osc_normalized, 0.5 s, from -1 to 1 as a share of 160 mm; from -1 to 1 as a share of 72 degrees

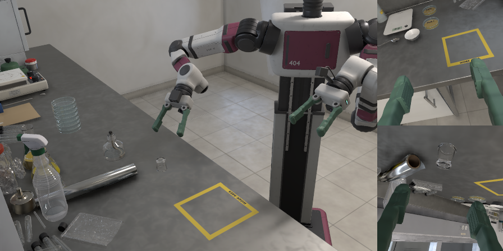R 397 -449 1018, 77 -23 -60, 28 96 0, 76. L 505 -33 1115, 62 -61 -49, -70 -71 0, 76. Camera 1416 -149 1597, -86 -19 -47, -19 98 -6

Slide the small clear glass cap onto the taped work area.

[-0.001, 0.000, -0.264, 0.000, 0.000, 0.000, -0.52, 0.001, 0.002, -0.259, 0.000, 0.000, 0.000, -0.52]
